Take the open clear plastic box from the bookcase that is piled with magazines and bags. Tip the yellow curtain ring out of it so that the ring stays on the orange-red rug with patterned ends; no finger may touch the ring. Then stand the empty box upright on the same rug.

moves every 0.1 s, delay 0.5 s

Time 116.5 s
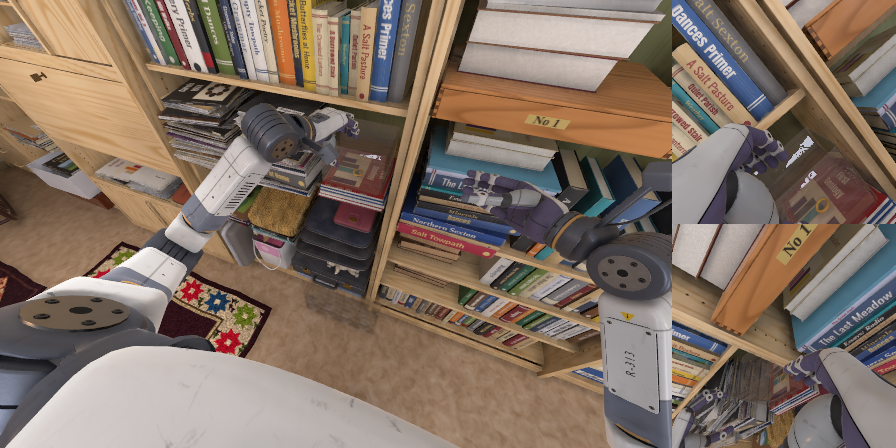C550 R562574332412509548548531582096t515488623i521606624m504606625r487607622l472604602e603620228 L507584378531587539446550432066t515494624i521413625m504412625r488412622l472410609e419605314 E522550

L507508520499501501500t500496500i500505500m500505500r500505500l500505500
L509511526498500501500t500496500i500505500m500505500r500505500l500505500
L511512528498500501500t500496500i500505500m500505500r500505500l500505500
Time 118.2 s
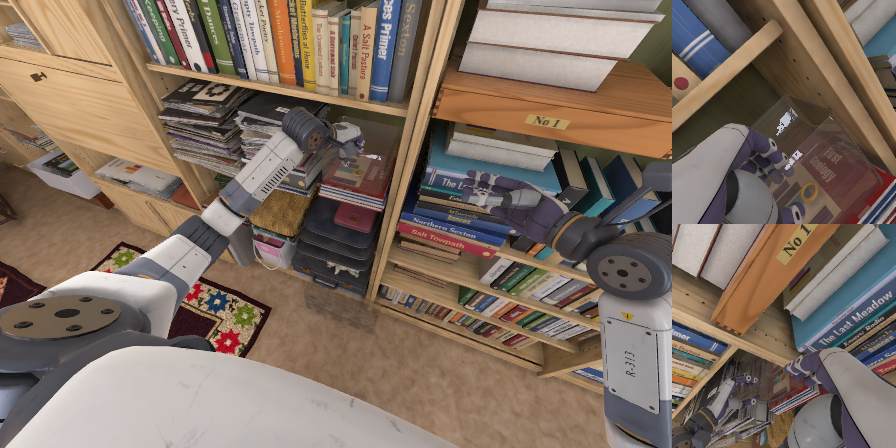C550 R562574332412509548548531582096t515488623i521606624m504606625r487607622l472604602e603620228 L515606397520595524440531426024t515475624i521436625m504436626r488435622l472435609e432603321 E522550

Lt499495500i500506500m500506500r500505500l500505500
Lt500495500i500501499r500505500
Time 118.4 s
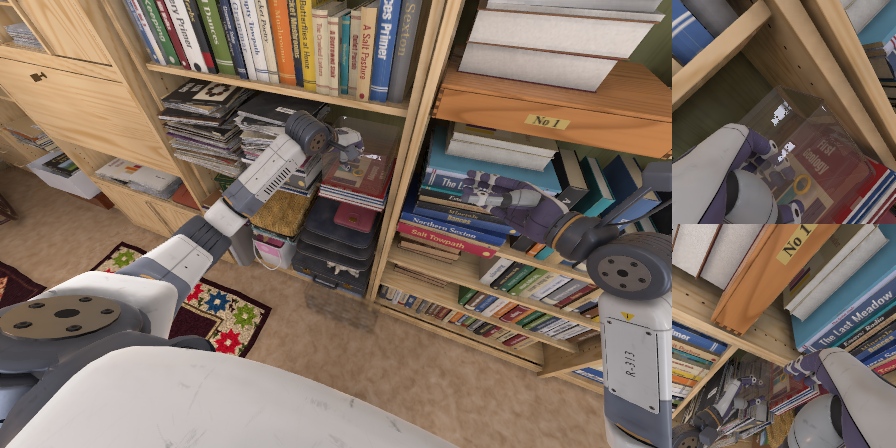C550 R562574332412509548548531582096t515488623i521606624m504606625r487607622l472604602e603620228 L515611397517596520439527425016t515472624i521440626m504440626r488439622l472439609e433603321 E522550

Lt500497500
Lt501490497i500507498m500502499r500506500l500505500
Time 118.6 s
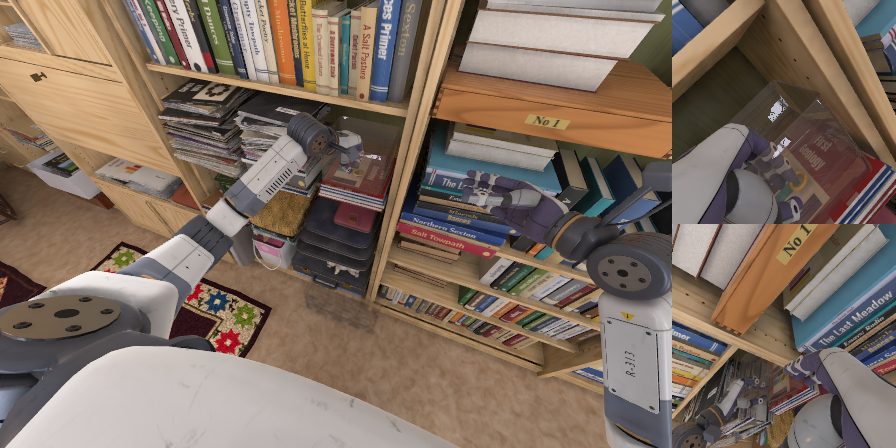C550 R562574332412509548548531582096t515488623i521606624m504606625r487607622l472604602e603620228 L515611397516597520439526425010t516469624i521443626m504444626r488442622l472442609e433603321 E522550

Lt502479491i499515495m500505496
Lt504469485i498521491m501508495
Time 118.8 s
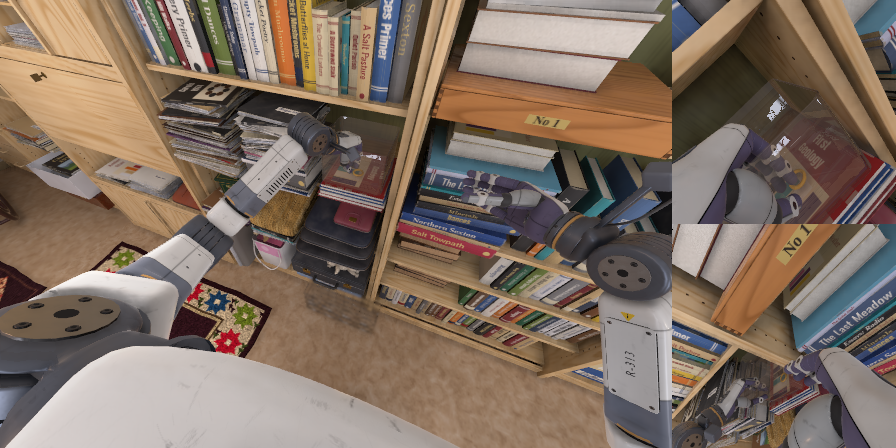C550 R562574332412509548548531582096t515488623i521606624m504606625r487607622l472604602e603620228 L515611397516597520439526425005t515466624i521446626m504447626r488445622l473444609e433603321 E522550

Lt504469485
L500498500i498520491m500509496r501505497
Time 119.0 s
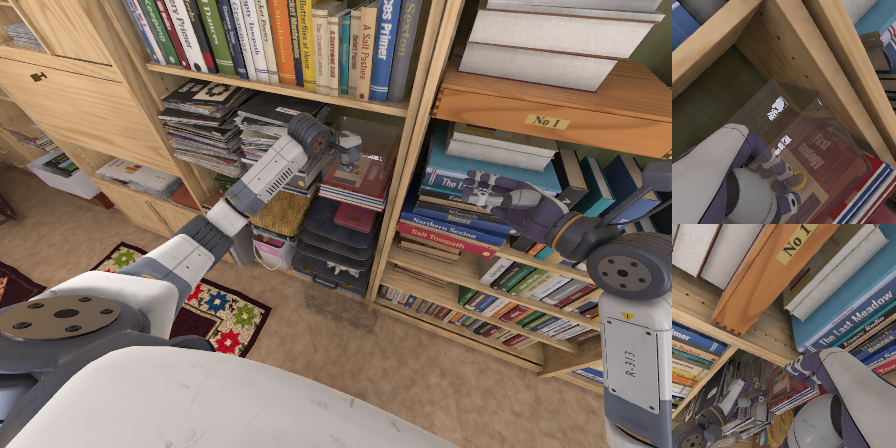C550 R562574332412509548548531582096t515488623i521606624m504606625r487607622l472604602e603620228 L515611397516597520439525425002t515465625i521446626m504450626r488448622l472447609e433603321 E522550

L500496499r501506497
L498492496
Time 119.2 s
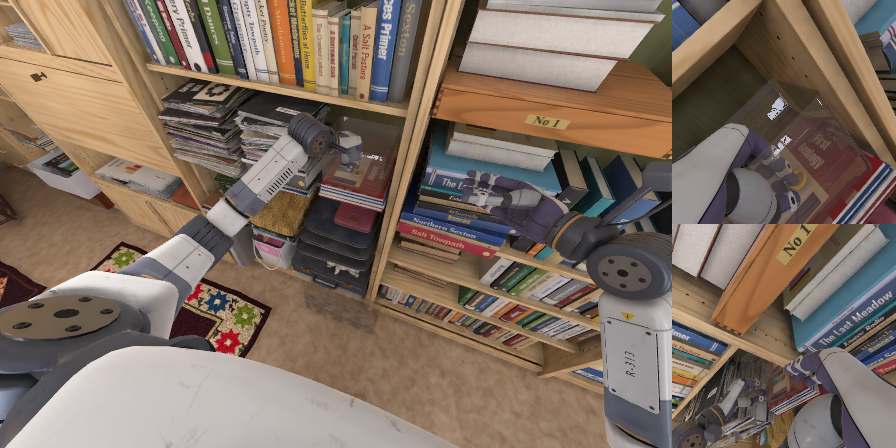C550 R562574332412509548548531582096t515488623i521606624m504606625r487607622l472604602e603620228 L515611397516597520439525425000t515463624i521447626m504450625r487451622l472449609e433603321 E522550

L496489492
L493488483t504469485m503507496r501502499
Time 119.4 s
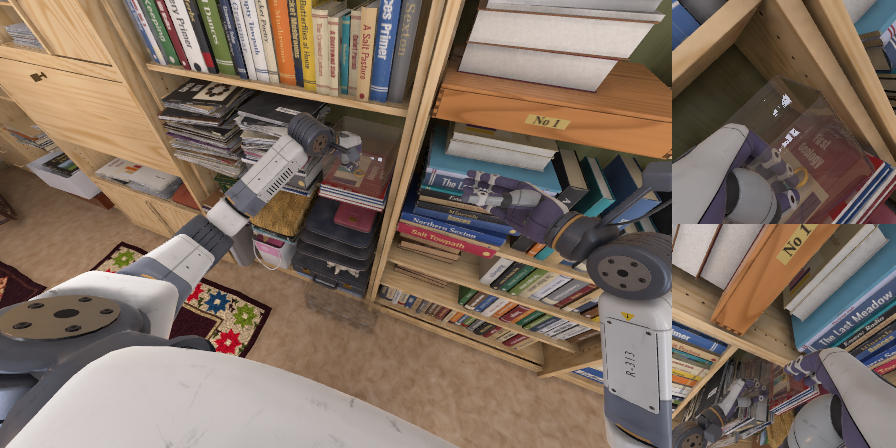C550 R562574332412509548548531582096t515488623i521606624m504606625r487607622l472604602e603620228 L515611397516597519439525425000t515462624i521449626m505450625r487452622l472451609e433603321 E522550

L490489474
L486493465
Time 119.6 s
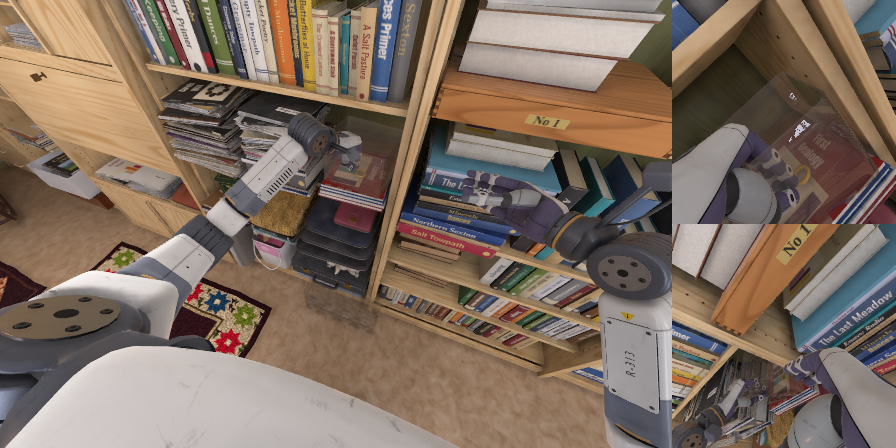C550 R562574332412509548548531582096t515488623i521606624m504606625r487607622l472604602e603620228 L515611397516597519439525425000t515462624i520449626m503451625r487453622l472451609e433603321 E522550

L483497458
L481498454
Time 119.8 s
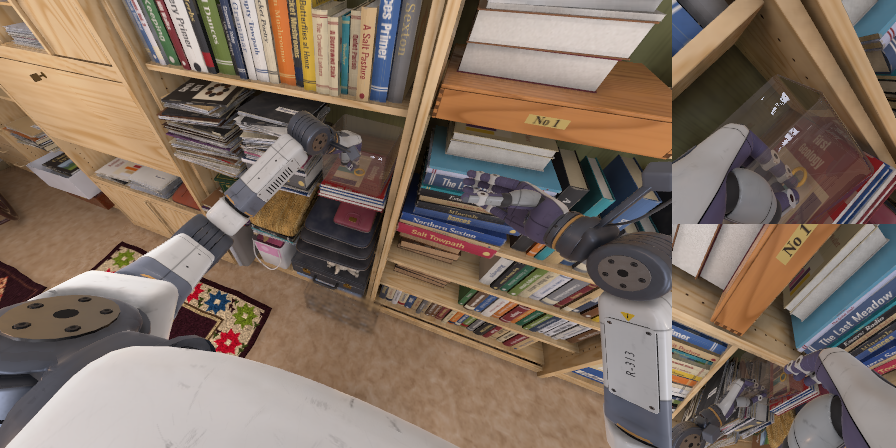C550 R562574332412509548548531582096t515488623i521606624m504606625r487607622l472604602e603619228 L514610396516597519439525425000t515462624i520449626m502452625r487455621l472451609e432602321 E522550

L481498453
L482498453
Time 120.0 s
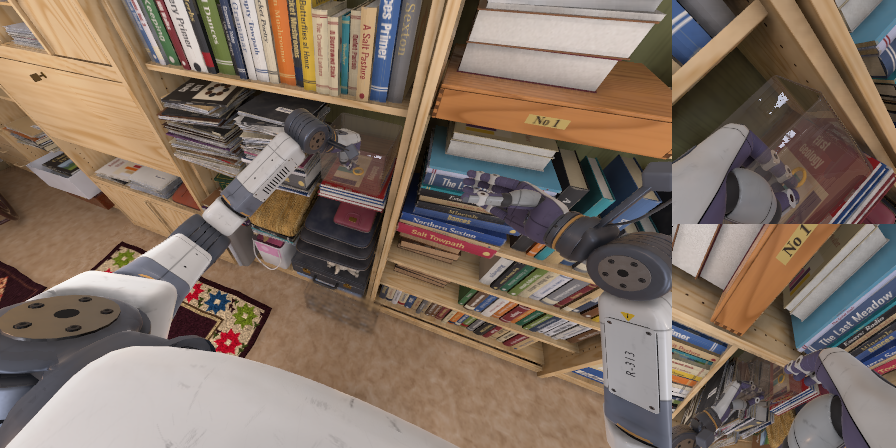C550 R562574332412509547548531582096t515488623i521606624m504606625r487607622l472604602e603619228 L513607392516597519439525425000t515462624i520449626m504452625r488454621l472451609e429603320 E522550

L482498453
L483499457
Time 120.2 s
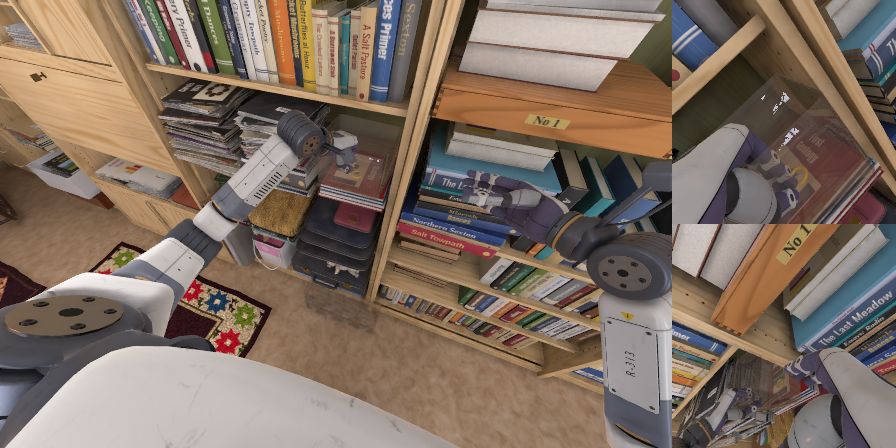C550 R562574332412509547548531582096t515488623i521606624m504606625r487607622l472604602e603620228 L509606384516597520439525425000t515462624i520449626m506452625r488454621l472451609e423605316 E522550

L484499461
L488499471
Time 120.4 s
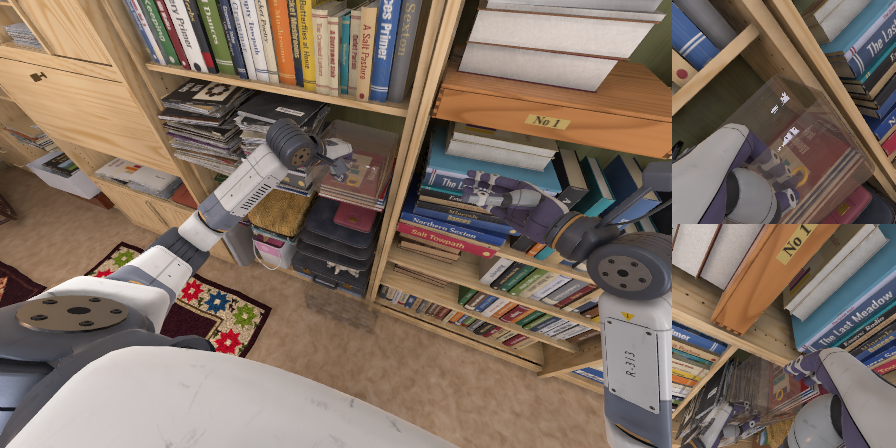C550 R562574332412509547548531582096t515488623i521606624m504606625r487607622l472604602e603620228 L505606375516597520439526425000t515462624i520449626m506452625r488454621l472451609e417606312 E522550

L493499482
L497500491
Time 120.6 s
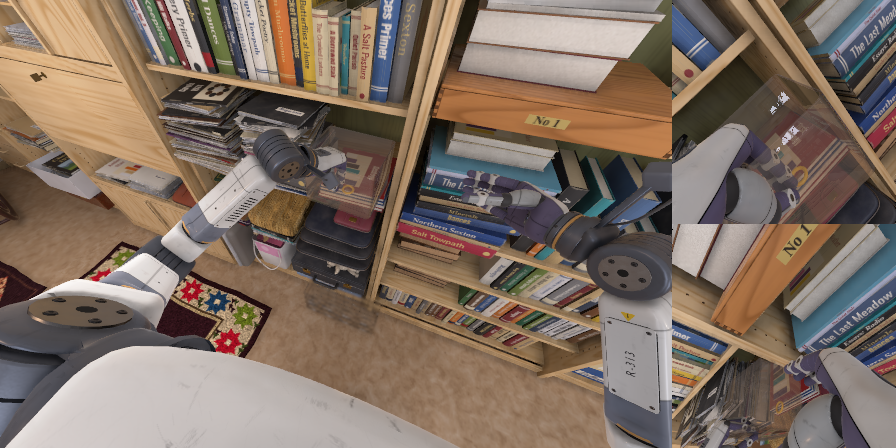C550 R562574332412509547548531582096t515488623i521606624m504606625r487607622l472604602e603620228 L501605365516597520439526425000t516462624i520449626m506451625r488454621l472451609e411606307 E522550

hold
hold
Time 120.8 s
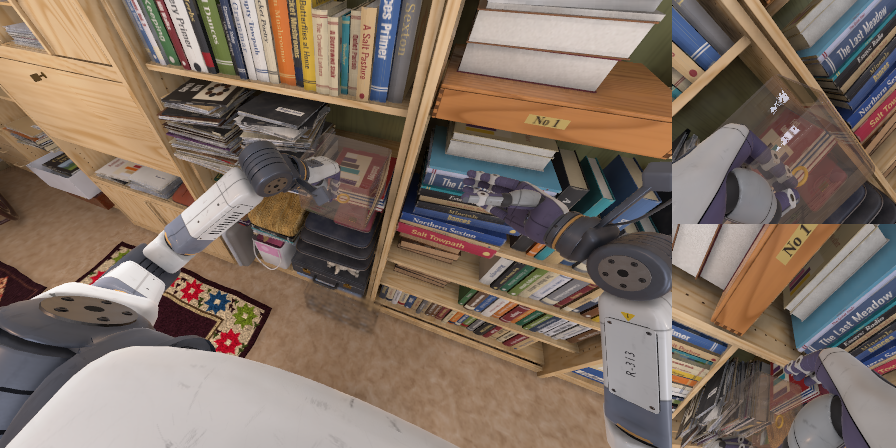C550 R562574332412509547548531582096t515488623i521606624m504606625r487607622l472604602e603620228 L498605356516597520439526425000t516462624i520449626m506451625r488454621l472451609e406606303 E522550

hold
Lt502469485
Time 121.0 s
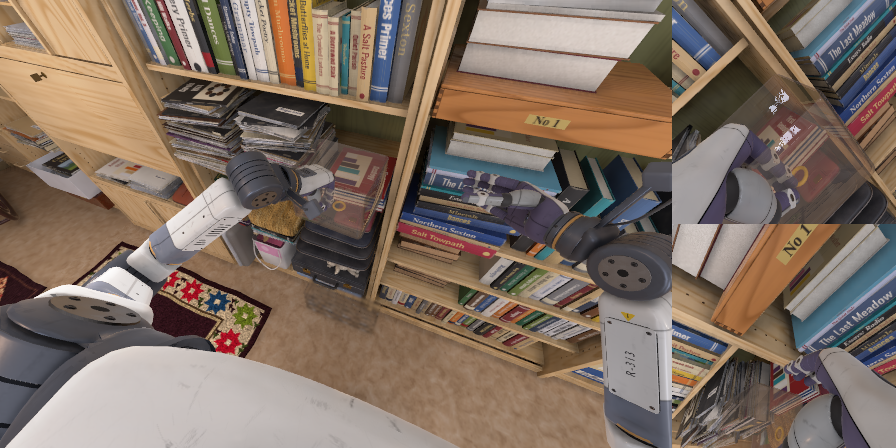C550 R562574332412509547548531582096t515488623i521606624m504606625r487607622l472604602e604620229 L495605350516597520439526425000t516462624i520449626m506452625r488454621l472451609e403606301 E522550

L500499500 B500500503
B500500508
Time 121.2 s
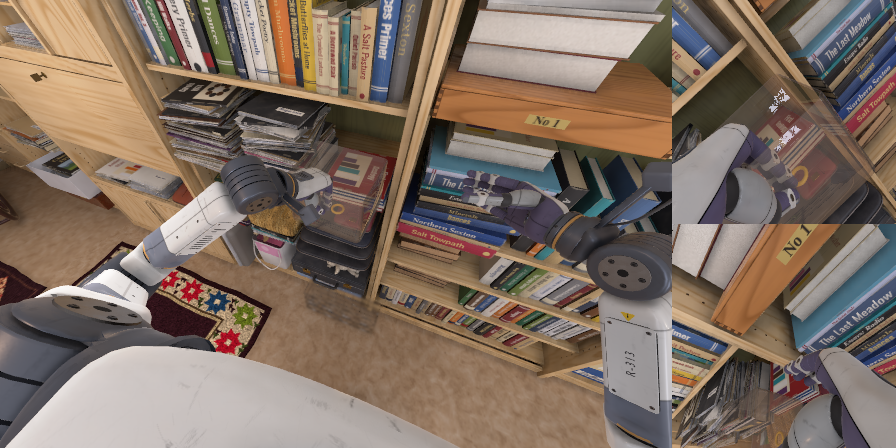C550 R562574332412509548548531582096t515488623i521606624m504606625r487607622l472604602e603620228 L495605349516597519439525425000t516462624i520449626m506451625r488454621l472451609e402605300 E522550

B500500513
B500500518
B500500523
